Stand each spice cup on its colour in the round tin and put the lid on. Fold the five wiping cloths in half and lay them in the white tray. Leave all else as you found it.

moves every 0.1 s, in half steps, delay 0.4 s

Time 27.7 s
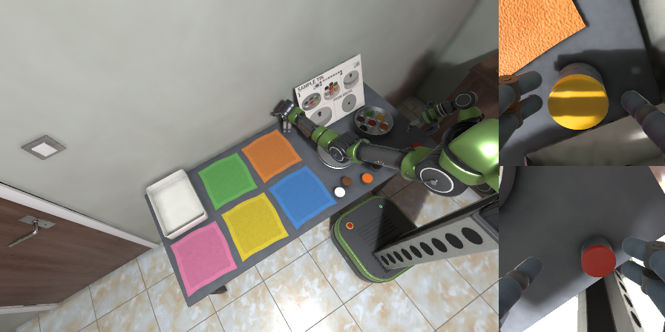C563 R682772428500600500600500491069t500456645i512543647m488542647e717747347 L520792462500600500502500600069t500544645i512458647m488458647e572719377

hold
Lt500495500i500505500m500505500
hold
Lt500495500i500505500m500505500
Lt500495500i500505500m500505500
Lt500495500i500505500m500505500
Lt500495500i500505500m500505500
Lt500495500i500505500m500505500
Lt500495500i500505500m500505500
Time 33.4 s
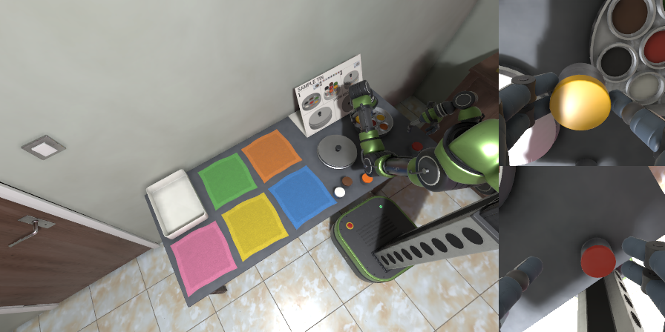C563 R683772428500600500600500491069t500456645i512543647m488542647e717747347 L618773453500600500600500509042t500530645i512472646m488470647e610739368

L586502542500540498500
L586502542500540500500
L579504539502538500500
L570506534502534500500
L553512525502526498500
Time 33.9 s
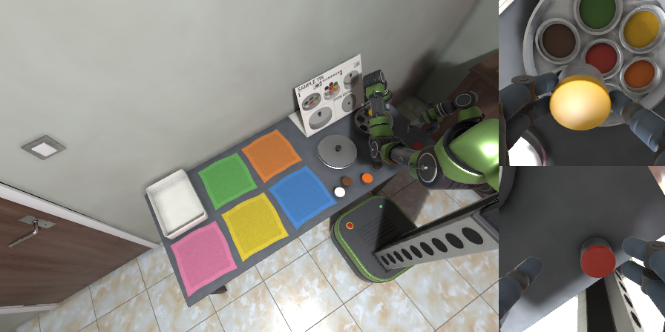C563 R683772428500600500600500491069t500456645i512543647m488542647e717747347 L639774464500600500597500475042t500530645i512472646m488470647e619727384

L538520518502518498500
L521532509
L510538504500504500500
L502538498
L501532496
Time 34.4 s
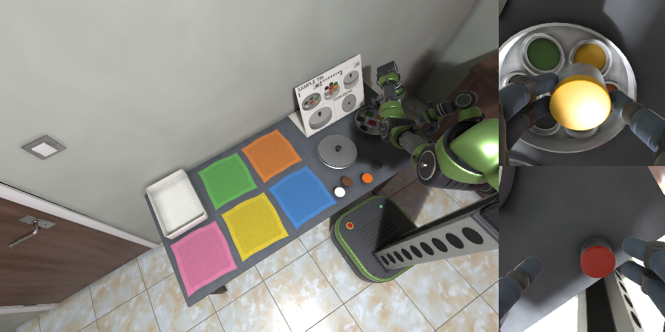C563 R683772428500600500600500491069t500456645i512543647m488542647e717747347 L654776471500600500588500453042t500530645i512472646m488470647e626716394

L500518498
hold
hold
hold
hold
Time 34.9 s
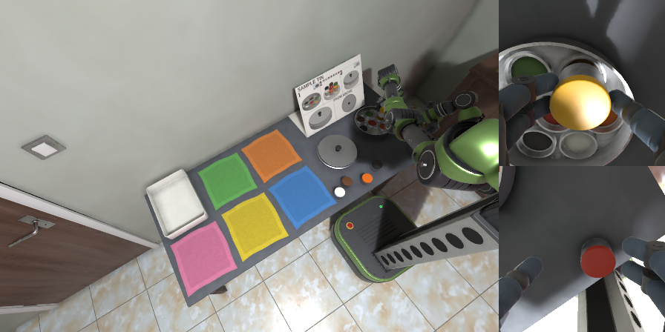C563 R683772428500600500600500491069t500456645i512543647m488542647e717747347 L656784473500600500586500449042t500530645i512472646m488470647e628709398

hold
L499498496
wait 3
L497500495
L497504493
L497508491
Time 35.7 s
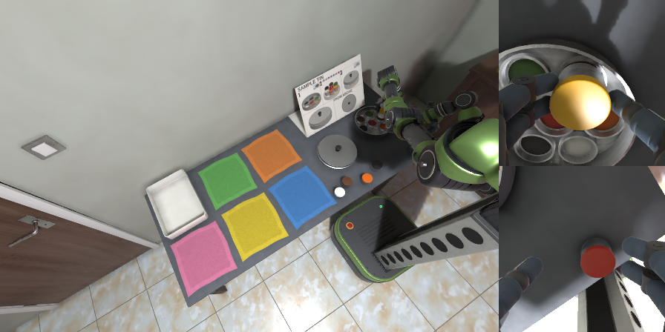C563 R683772428500600500600500491069t500456645i512543647m488542647e717747347 L657785473500600500586500449042t500530645i512472646m488470647e628709399

L499510494
L499508496
L500508498
L501508496
L501510496
L499510496
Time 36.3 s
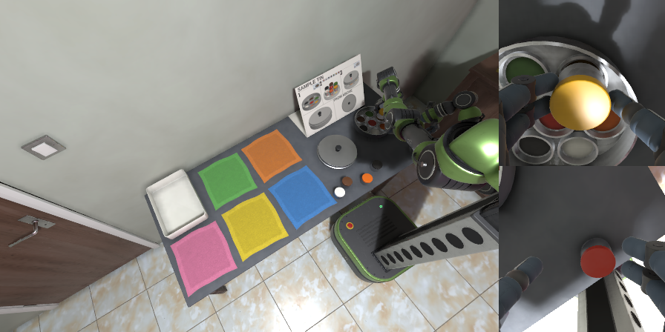C563 R683772428500600500600500491069t500456645i512543647m488542647e717747347 L656787472500600500586500449042t500530645i512472646m488470647e628710398

L498508498
L498506498
hold
L499502496
hold
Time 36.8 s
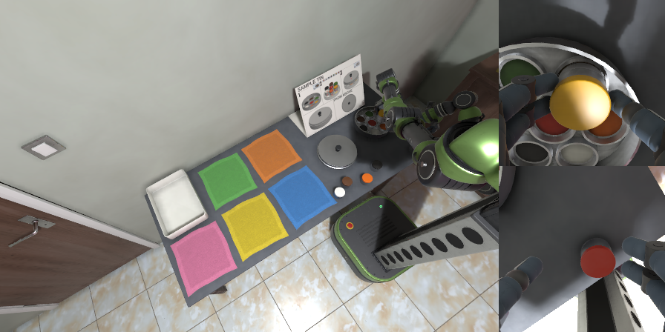C563 R683772428500600500600500491069t500456645i512543647m488542647e717747347 L656789472500600500586500449042t500530645i512472646m488470647e628708399

hold
Lt500492498i500506499m500507499
Lt500497500i500502500m500502500
Lt500501500i500499500m500499500
Lt500502500i500498500m500498500
Lt500503500i500497500m500497500
Lt500503500i500497500m500497500
Lm500498500
Li500497500
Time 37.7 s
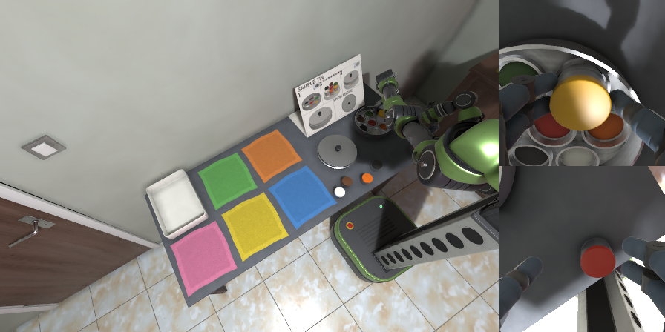C563 R683772428500600500600500491069t500456645i512543647m488542647e717747347 L656790472500600500586500449045t500532645i512471647m488469647e628707400

hold
Li500498500
L500498498
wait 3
Rt500501500i500499500m500499500 L499486496t500501500
L499472496
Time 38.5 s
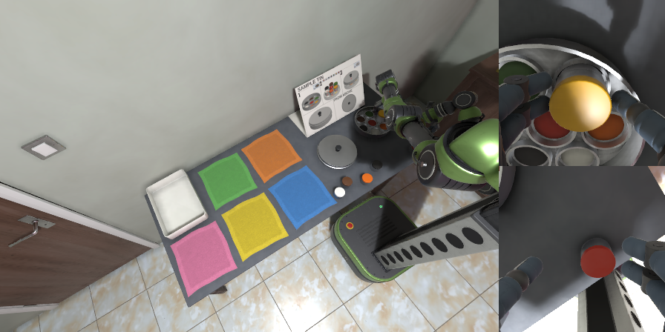C563 R683772428500600500600500491069t500456645i512543647m488542647e717747347 L656790472500600500586500449052t500535645i512466647m488466647e628706400

L499454496
L497442495
L490442488500494500500
L481450477500488500500
L468464460500478500500
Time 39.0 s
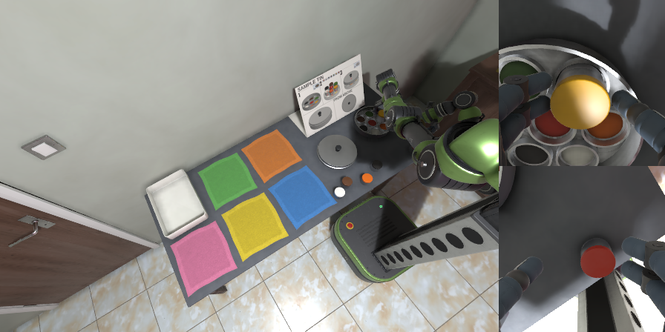C563 R683772428500600500600500491068t500457645i512542647m488542647e717747347 L656789472500600500586500449052t500535645i512466647m488466647e628708399

L456476444500470500500
L446484433500464500500
L441486426500460500500
L439488425500460500500
L439488425498458500500
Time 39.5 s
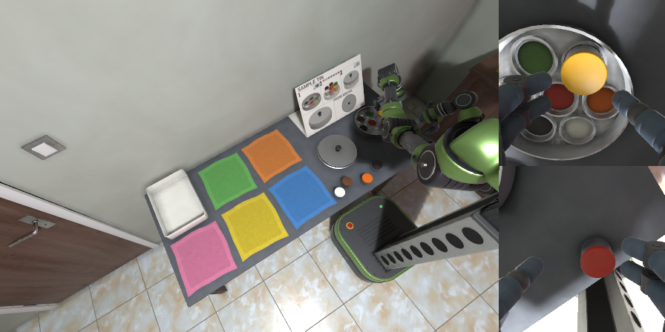C563 R683772428500600500600500491068t500457645i512542647m488542647e717747347 L653777468500600500590500457053t500536645i512466647m488466647e624723388

L439490425498458500500
R500500500 L439490425498458500500
R498498510500502500500 L439490425500460500500
R498498522500504500500 L439490425500460500500
R499498542500506500500 L441490426500460500500
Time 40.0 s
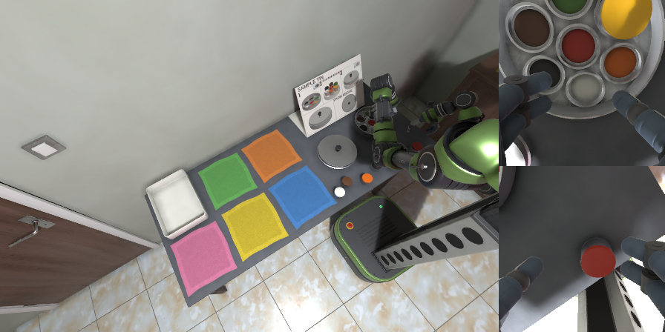C563 R683772428500600500600500491068t500457645i512542647m488542647e717747347 L641775455500600501598500482053t500536645i512466647m488466647e618736373

R498498561500508500500 L441492426498458500500
R497496581500512500500 L441494424498458500500
R497496597500514500500 L442496422498458500500
R497496607500516500500 L442496420500460502500
R498496611500518500500 L440498417500460502500
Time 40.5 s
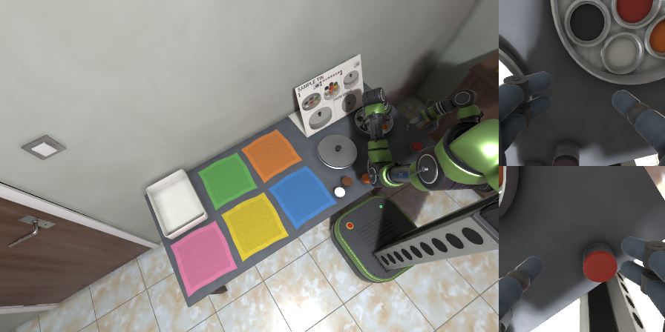C563 R682772432500600500599500489068t500457645i512542647m488542647e716748351 L628773439500600501599499513053t500536645i512466647m488466647e614745355

R498494613502518500500 L441500415500460502500
R496494613502518500500 L443502416500458500500
R492496614502518500500 L443502416500458500500
R486498613502518500500 L443502416498460500500
R476500610502516500500 L442502418498460502500
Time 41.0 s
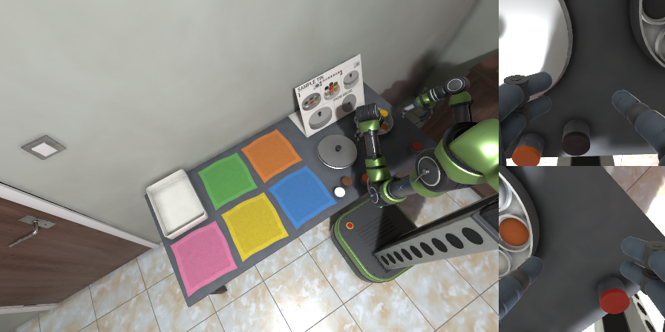C563 R682772453500600499598500479068t500457645i512542647m488542647e712751371 L615772422500600501590499543053t500536645i512466647m488466647e612750336

R469502604502514498500 L446502420498462502500
R460504599502510498500 L453502430500466502500
R452506596502508500500 L461502441500472500500
R443508590502506500500 L471502455500478500500
R438510585502506500500 L479500468500484502500
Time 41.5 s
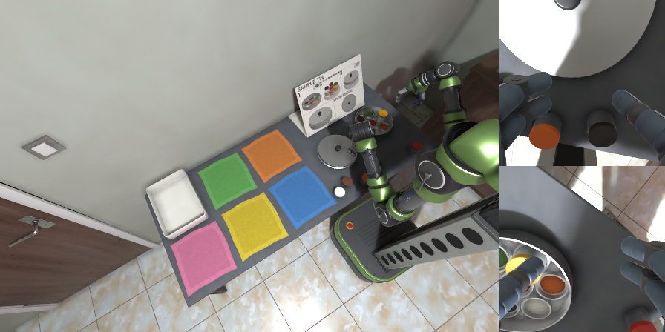C563 R680771478499600499594500466068t500457645i512542647m488542647e708749393 L603772404501600500573499568053t500536645i512466647m488466647e616751318

R434512583502506500500 L489500482
R432512580
R430512580502504500500 L499500496
R431512578502504500500
R433512578502506500500
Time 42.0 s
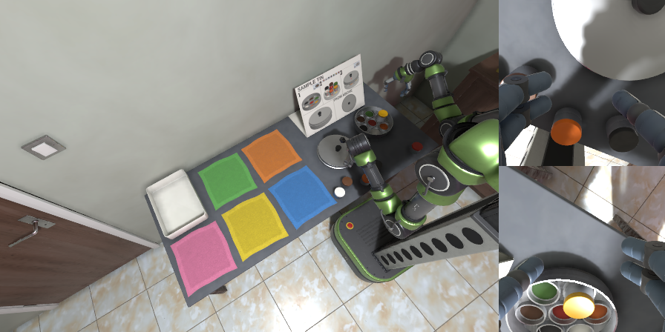C563 R668774501500600499591499460068t500457645i512542647m488542647e702742415 L594773392500600501557499582053t500536645i512466647m488466647e623750307

R435510575
R441510567502504500500
R450508557504504501500
R461506542
R473502528502502502500
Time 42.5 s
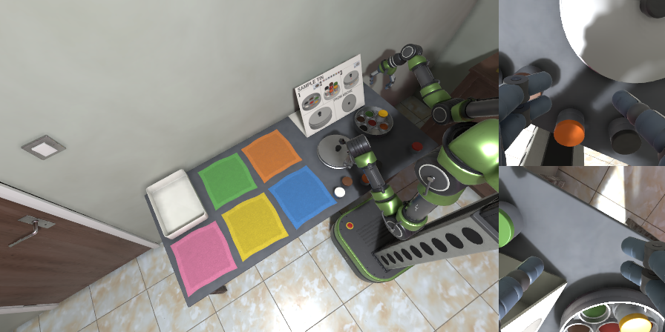C563 R653777519500600499590499456068t500457645i512542647m488542647e693731431 L594773392500600500556500583053t500536645i512466647m488466647e623750307

R486500514
hold
hold
R500498498 L500498498
hold
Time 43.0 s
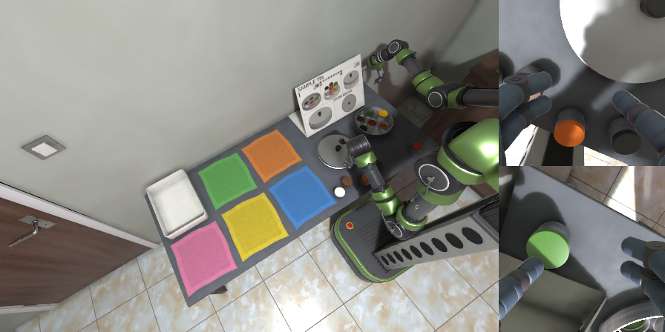C563 R644778529500600499589499454068t500457645i512542647m488542647e689722439 L594773392500600500556500583053t500536645i512466647m488466647e623750307

hold
R492504501
R479510503
R466520507502500498500
R458526507
R463528506
R473530504
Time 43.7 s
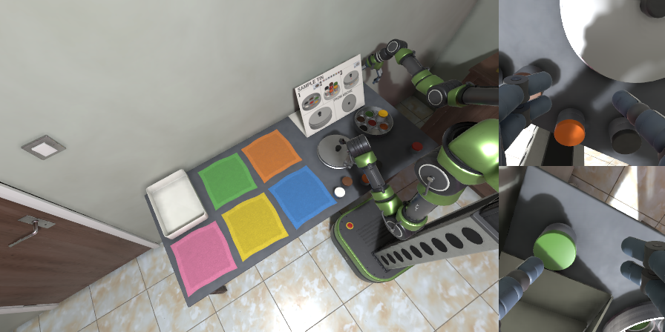C563 R643779530499600499589500454068t500457645i512542647m488542647e688720441 L594773392500600500556500583053t500536645i512466647m488466647e623750307

R486532500
R494532499
R500530498
R500524498
R500514498
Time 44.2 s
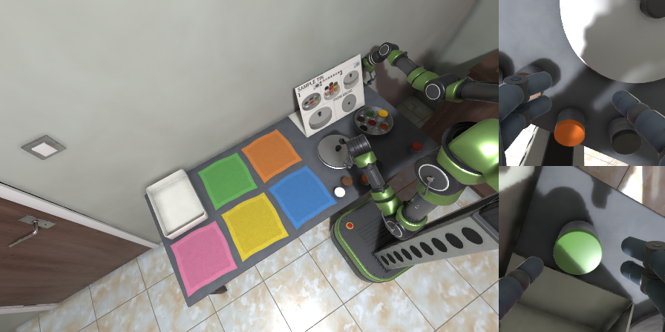C563 R636784532501600500589500454068t500457645i512542647m488542647e683715444 L593773392500600500556500583053t500536645i512466647m488466647e623750307

hold
hold
hold
R503498496t500504500i500496500m500496500
Rt500505500i500495500m500495500
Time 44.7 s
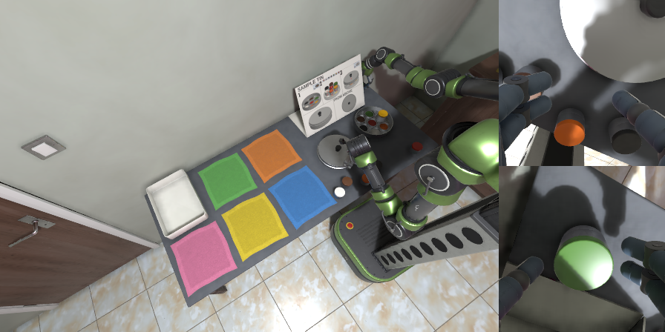C563 R635791532500600500589500454068t500457645i512542647m488542647e682711446 L594773392500600500556500583053t500536645i512466647m488466647e623750307

Rt500505500i500495500m500495500
Rt500505500i500495500m500495500
Rt500505500i500495500m500495500
Rt500505500i500495500m500495500
Rt500505500i500495500m500495500
Rt500505500i500495500m500495500
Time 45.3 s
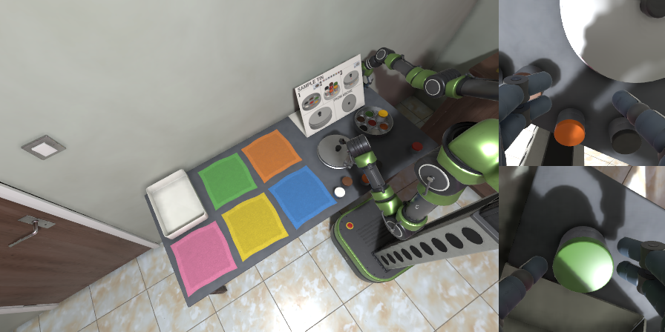C563 R635791532500600500589500454059t500461645i512538647m488538647e682712446 L594773392500600500556500583053t500536645i512466647m488466647e623750307

Rt500505500i500495500m500495500
Rt500499500i500495500m500499500
Rt500503499i500498499m500498499
Rt500508498i500496499m500494499
Rt500513497i500493498m500492498
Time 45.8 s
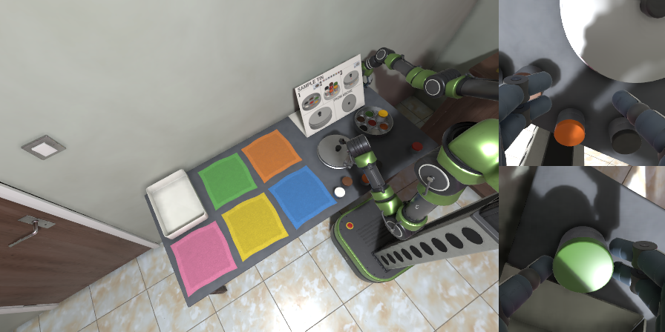C563 R635791532500600500589500454046t500468646i512530647m488531647e682712446 L594773392500600500556500583053t500536645i512466647m488466647e623750307

Ri500492498m500491498
Ri500491498
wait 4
R501496496
hold
hold
hold
R502486498
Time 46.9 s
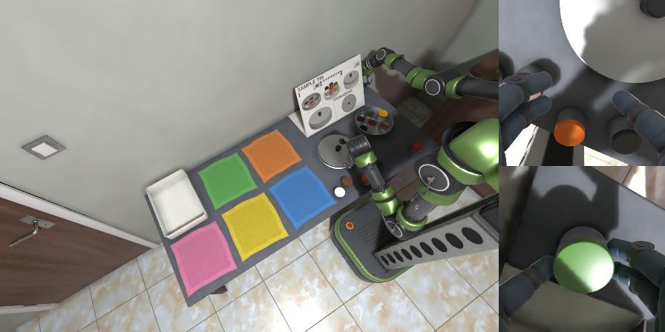C563 R635791532500600500589500454043t500470645i512529646m488530646e682712446 L594773392500600500556500583053t500536645i512466647m488466647e623750307

R509474497
R517458495
R525450486
R532452465500496500500
R540460442500492500500
R547468422500490500500
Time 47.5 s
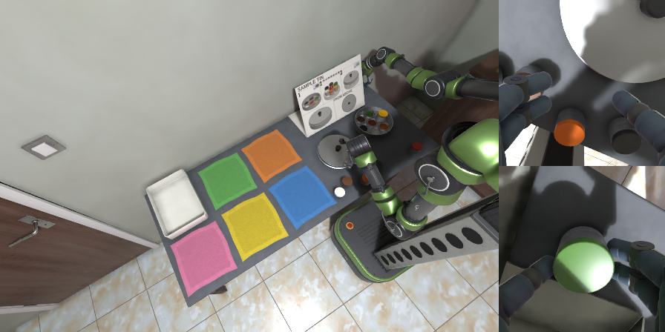C563 R636789532500600500589500454043t500470645i512529646m488530646e683715444 L594773392500600500556500583053t500536645i512466647m488466647e623750307

R553470411500488500500
R552474405498486500500
R546476402498486500500
R531482408498482500500
R518486416498476498500
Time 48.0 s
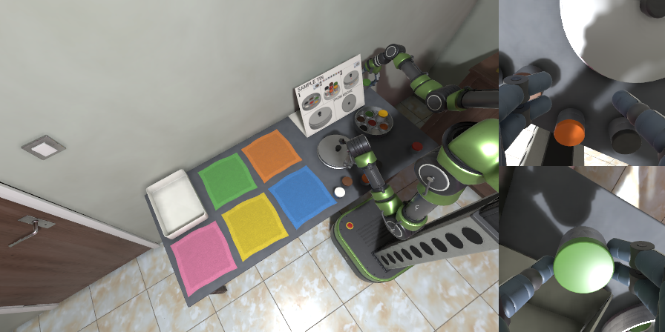C563 R644780522500600501591501458043t500470645i512529646m488530646e691730431 L594773392500600500556500583053t500536645i512466647m488466647e623750307

R505492430498470498500
R495494442498466500500
R488498449498464500500
R484498451498462500500
R479500452498462500500
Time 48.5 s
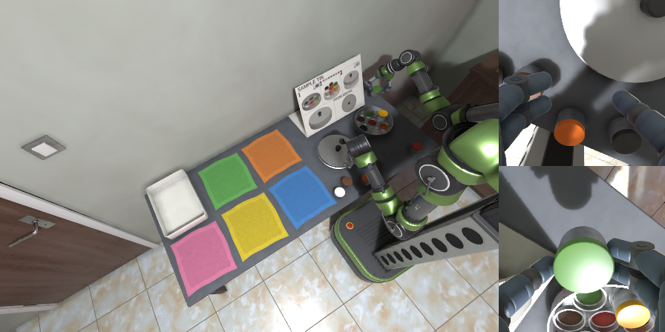C563 R651776504500600501595500468043t500470645i512529646m488530646e696739418 L594773392500600500556500583053t500536645i512466647m488466647e623750307

R477500452500462500500
R475502451500462500500
R475502451498462500500
R477502456498462500500
R478502458498464500500
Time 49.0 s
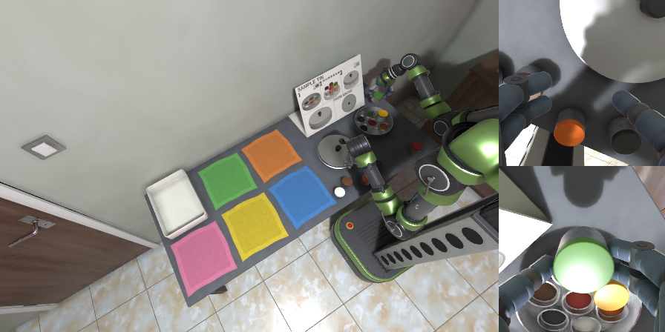C563 R649776493500600501600500495043t500470645i512529646m488530646e696742413 L594773392500600500556500583053t500536645i512466647m488466647e623750307

R481506465500470500500
R486512473500478500500
R491524480500486500500
R494534487
R497536491
